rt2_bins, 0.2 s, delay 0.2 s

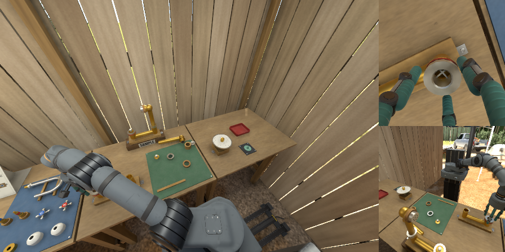R 492 480 101, 0 0 -100, -26 96 0, 65. Base. Camera 17 134 811, 69 -31 -66, -41 -91 0

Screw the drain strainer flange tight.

0 128 128 128 128 128 215 126 128 128 128
